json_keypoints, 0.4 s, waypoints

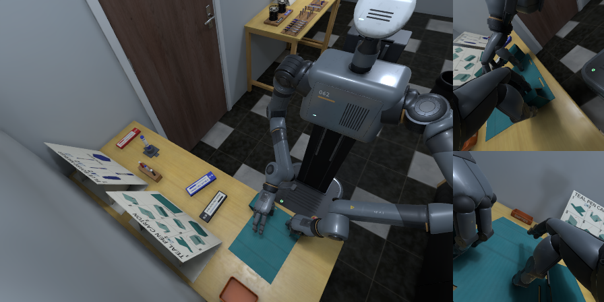R 493 -75 38, 37 19 -91, 93 -5 37, 96, tips 17 -9 122, 29 105 124, 6 107 125, -13 40 67. L 450 59 34, 12 5 -99, 1 100 5, 27, tips 17 -25 123, 26 -69 124, 6 -69 124, -13 -42 58. Base. Camera 791 51 1021, -43 -40 -81, -57 82 -10
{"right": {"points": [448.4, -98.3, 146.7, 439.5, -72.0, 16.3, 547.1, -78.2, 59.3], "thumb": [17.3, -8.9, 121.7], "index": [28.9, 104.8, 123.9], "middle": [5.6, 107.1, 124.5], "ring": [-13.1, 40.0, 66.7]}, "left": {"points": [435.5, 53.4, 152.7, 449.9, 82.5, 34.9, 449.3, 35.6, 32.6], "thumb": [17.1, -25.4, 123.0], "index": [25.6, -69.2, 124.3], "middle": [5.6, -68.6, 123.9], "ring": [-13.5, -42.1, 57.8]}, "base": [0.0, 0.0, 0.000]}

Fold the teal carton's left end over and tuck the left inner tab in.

{"right": {"points": [448.4, -99.2, 135.1, 443.3, -72.3, 4.7, 549.6, -80.2, 50.5], "thumb": [20.3, -8.7, 122.4], "index": [28.9, 106.7, 123.7], "middle": [5.6, 107.2, 124.5], "ring": [-13.2, 39.9, 66.7]}, "left": {"points": [443.2, 53.8, 151.3, 452.7, 75.3, 32.5, 452.1, 43.6, 31.0], "thumb": [17.9, -36.8, 120.5], "index": [25.8, -67.3, 123.6], "middle": [5.6, -64.4, 122.9], "ring": [-13.4, -42.4, 57.1]}}
